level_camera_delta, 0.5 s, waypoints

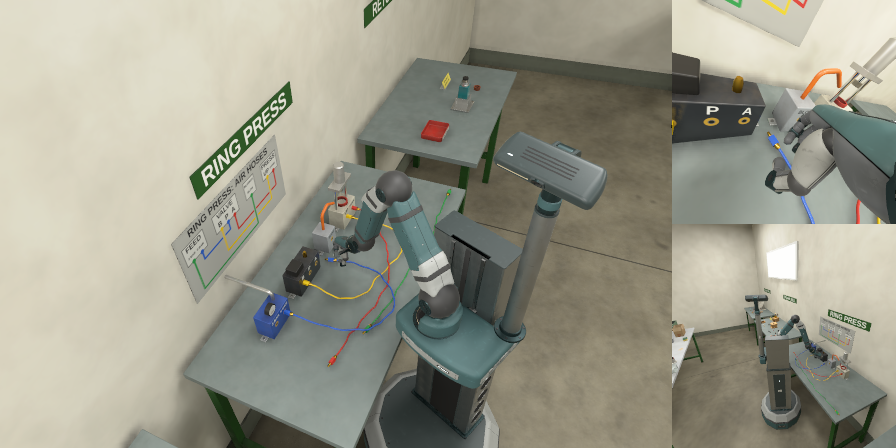R -86 1395 1246, -23 97 -4, -32 -3 95, 14, tips 18 26 106, 17 68 108, 6 44 74. Base. Camera 1473, -5 70 72, 100 7 0

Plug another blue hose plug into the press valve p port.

R506536538485556545501t500499500i500500500m500500500 B500500500
